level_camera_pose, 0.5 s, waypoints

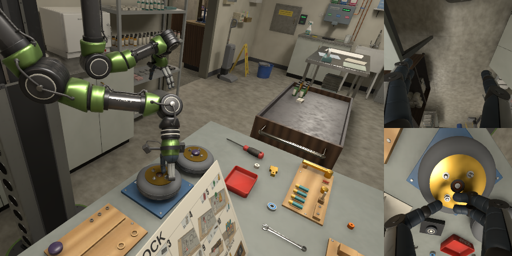R -15 567 636, 0 100 1, -24 -1 97, 17, tips 0 -18 129, 12 17 131, -12 15 130. L -110 455 1229, 9 99 10, -79 1 61, 126, tips 0 75 145, 12 -74 147, -12 -74 147. Base. Camera 648, 6 50 86, 99 -12 0
R496642409500600501476499597017t500500500i500500500m500500500 L473614557509599510421501561126t500500500i500500500m500500500 B500500500

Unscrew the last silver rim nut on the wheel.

R496641407504600501588496548018t500499500m500502501 L472614557
